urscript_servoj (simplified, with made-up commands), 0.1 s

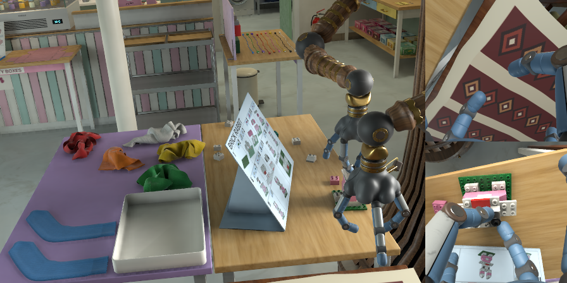R joints -19 54 -85 84 52 -90 68, 371 339 146, 2 1 -100, 83 56 2, 14, tips 0 -18 179, 116 0 177, -1 16 179, -116 0 177. L joints 96 80 -114 94 77 -67 -6, 451 706 157, 0 0 -100, -99 15 0, 53, tips 0 36 166, 146 0 158, 0 -36 166, -146 0 158. Torso joints 530. Base. Camera 858 1739 909, -2 -91 -41, -99 6 -8
right: servoj([-0.3401, 0.9479, -1.4785, 1.4660, 0.9157, -1.5749, 1.1788])
right: rq_move(236)
right: set_thumb([0.000, -0.018, 0.179])
right: set_index([0.116, 0.000, 0.177])
right: set_middle([-0.001, 0.016, 0.179])
right: set_ring([-0.116, 0.000, 0.177])
left: servoj([1.6797, 1.3945, -1.9915, 1.6460, 1.3428, -1.1723, -0.1044])
left: rq_move(186)
left: set_thumb([0.000, 0.036, 0.166])
left: set_index([0.146, 0.000, 0.158])
left: set_middle([0.000, -0.036, 0.166])
left: set_ring([-0.146, 0.000, 0.158])
set_torso([0.530])
set_base([0.000, 0.000, 0.0000])

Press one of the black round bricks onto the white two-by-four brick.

right: servoj([-0.2636, 0.9590, -1.5105, 1.5612, 0.9325, -1.6056, 1.1717])
right: rq_move(225)
right: set_thumb([0.000, -0.024, 0.178])
right: set_index([0.122, 0.000, 0.174])
right: set_middle([-0.001, 0.023, 0.178])
right: set_ring([-0.122, 0.000, 0.174])
left: servoj([1.6802, 1.3967, -1.9907, 1.6502, 1.3427, -1.1739, -0.1013])
set_torso([0.529])
set_base([0.000, 0.000, 0.0001])
